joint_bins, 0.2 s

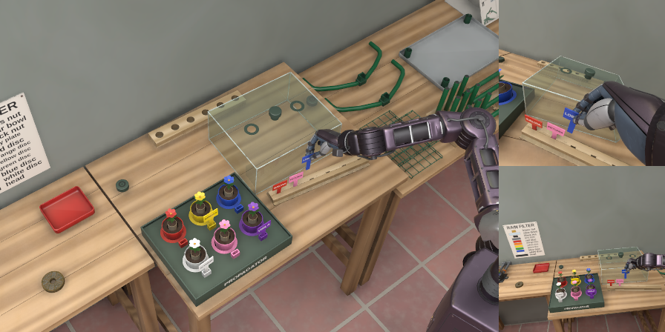R joints 107 55 -104 107 -125 61 -80, 592 -198 143, 29 32 -90, 87 -48 11, 0, tips 12 35 105, 20 46 106, 5 45 106, -8 34 53, -17 33 47. Torso joints 514. Base. Camera 143 793 1511, 33 -50 -80, -81 -58 3

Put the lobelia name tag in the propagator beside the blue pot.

126 98 134 105 135 130 127 0 128 128 128 128 128 128 128 128 128 128 128 127 128 128 128 128 128 128 128
